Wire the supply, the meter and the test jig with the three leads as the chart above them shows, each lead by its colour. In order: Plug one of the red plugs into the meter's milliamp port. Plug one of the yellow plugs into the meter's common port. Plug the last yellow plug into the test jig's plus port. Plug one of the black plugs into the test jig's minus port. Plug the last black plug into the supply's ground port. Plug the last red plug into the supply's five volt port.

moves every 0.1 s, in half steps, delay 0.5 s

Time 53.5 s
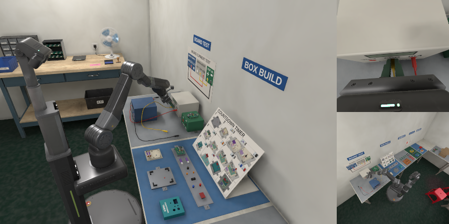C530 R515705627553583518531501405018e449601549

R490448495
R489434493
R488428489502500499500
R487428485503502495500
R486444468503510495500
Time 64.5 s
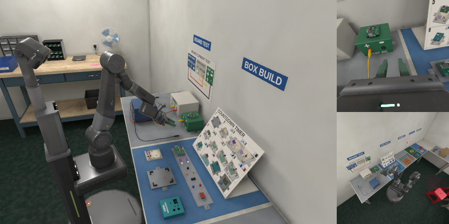C530 R514697541581557515517501401030e432578512

hold
hold
hold
hold
R506512500
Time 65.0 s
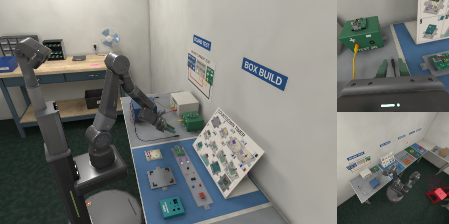C530 R516703538580559512514500401030e437581516

R511524501
R515536503
R517538504
R514532504
R510522502
R504510499500500500500
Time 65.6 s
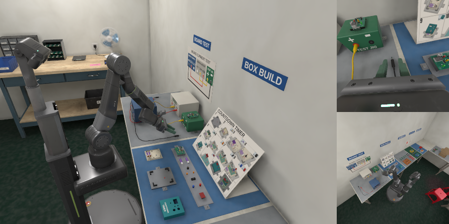C530 R517706538580559512514500401030e440582519

R500504500
hold
R499498498500500500470
R499498498
hold
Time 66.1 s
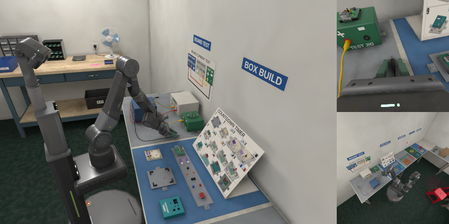C530 R520713539580559512514500401030e448588525

hold
hold
hold
hold
hold
R496480498
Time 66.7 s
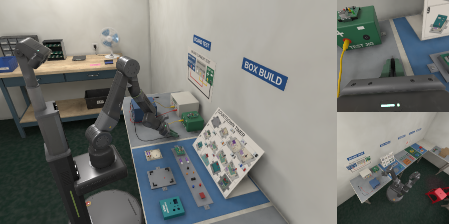C530 R520713539580559512514500401011e448588525

R496460498
R497444508505498496500
R502440524505494493500
R509452550502488496500
R516474571500482500500
R524500574498482504500
R531516563497486505500
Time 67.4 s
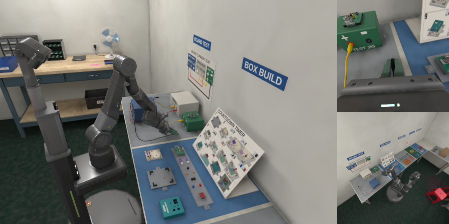C530 R520706540581558513515501401010e442583520

R531520542
R524518519
R512510505500500500500
hold
R499498498
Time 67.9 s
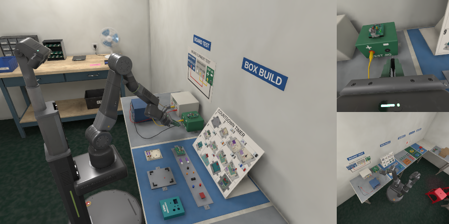C530 R525702556578558522528500404010e442583521

hold
hold
R506498500
R514498504
R517498504
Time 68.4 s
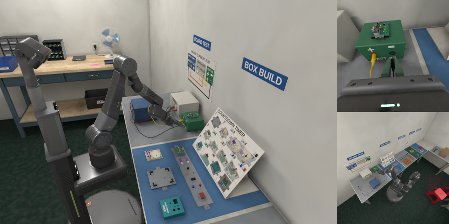C530 R529704559578559523528500404010e445586523

R514498504
R514498504
R520496504
R520496504
R522496505
R521496506
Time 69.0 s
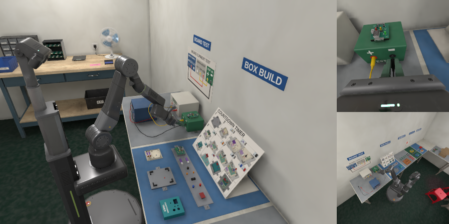C530 R532704560577559523528500404010e447586523

hold
hold
R517496504
hold
hold
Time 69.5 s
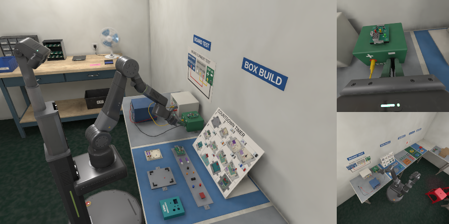C530 R534704561577560523529500404011e449587523

R508496501
R499498498
R496498498
R496500498
hold
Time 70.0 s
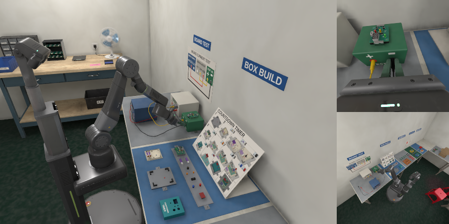C530 R534704561577560523528500404010e449587523

hold
R497498497500500500520
hold
hold
hold
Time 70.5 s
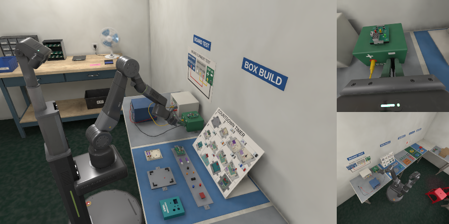C530 R534704561578559523528500404010e448587524

R496498498
hold
R496496498
R492482497
R481464493
R466450487
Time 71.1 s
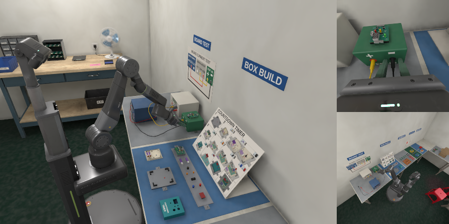C530 R534704560578559523528500404030e448587524

R450446485
R429460479
R410480472
R400490470
R395494469
R393496468
